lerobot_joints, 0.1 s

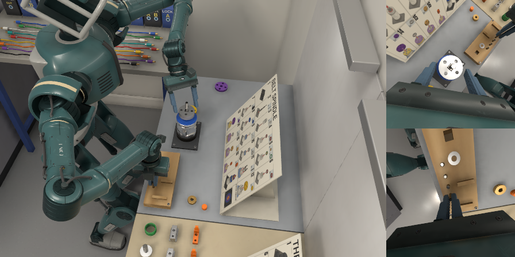R joints 102 71 -119 135 -100 74 -26, 310 -263 53, -1 0 -100, 100 0 -1, 6. L joints 100 36 -100 127 -103 56 36, 382 5 151, 25 -44 -86, -87 -49 0, 68. Torso joints 374. Base. Camera 517 -911 1103, -8 65 -76, 99 13 1
{"right_j1.pos": 102.1, "right_j2.pos": 70.5, "right_j3.pos": -119.3, "right_j4.pos": 134.7, "right_j5.pos": -99.5, "right_j6.pos": 74.5, "right_j7.pos": -25.9, "right_grip.pos": 6, "left_j1.pos": 100.1, "left_j2.pos": 35.6, "left_j3.pos": -100.1, "left_j4.pos": 126.6, "left_j5.pos": -103.3, "left_j6.pos": 56.1, "left_j7.pos": 35.5, "left_grip.pos": 62, "t1.pos": 374.5, "forward.pos": 0.0, "left.pos": 0.0, "turn_left.pos": 0.0}

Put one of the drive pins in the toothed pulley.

{"right_j1.pos": 105.2, "right_j2.pos": 66.7, "right_j3.pos": -115.0, "right_j4.pos": 134.3, "right_j5.pos": -92.9, "right_j6.pos": 78.1, "right_j7.pos": -23.7, "right_grip.pos": 0, "left_j1.pos": 100.8, "left_j2.pos": 44.3, "left_j3.pos": -99.9, "left_j4.pos": 132.7, "left_j5.pos": -101.8, "left_j6.pos": 56.6, "left_j7.pos": 32.3, "left_grip.pos": 62, "t1.pos": 374.4, "forward.pos": -0.2, "left.pos": 0.0, "turn_left.pos": 0.0}
